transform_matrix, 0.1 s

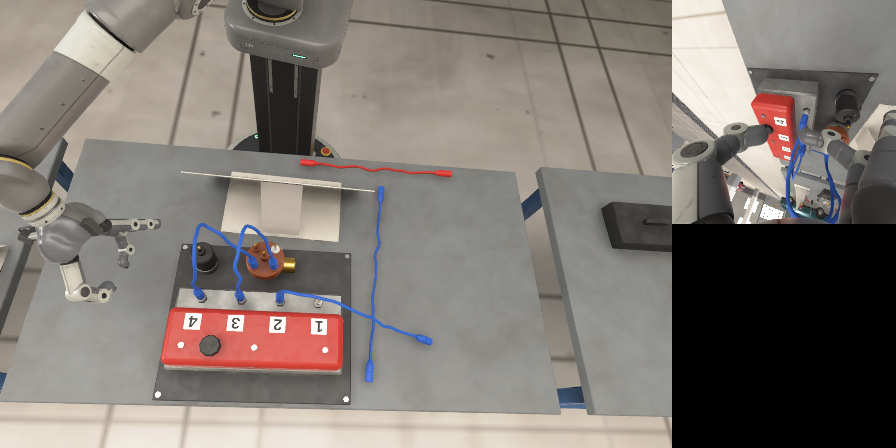R 774 -128 242, 25 45 -86, -96 0 -28, 37, tips 0 -31 158, 30 125 157, 0 29 160, -30 125 157. Base. Camera 955 244 1055, -43 2 -90, -18 98 11
matrix: 0.126 -0.961 0.246 0.774 -0.895 -0.003 0.447 -0.128 -0.429 -0.276 -0.860 0.242; gripper: 0.037; thumb: 0.000 -0.031 0.158; index: 0.030 0.125 0.157; middle: 0.000 0.029 0.160; ring: -0.030 0.125 0.157
base: 0.000 0.000 0.000

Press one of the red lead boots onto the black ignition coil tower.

matrix: 0.113 -0.959 0.260 0.753 -0.960 -0.038 0.278 -0.125 -0.257 -0.281 -0.925 0.276; thumb: 0.000 -0.032 0.157
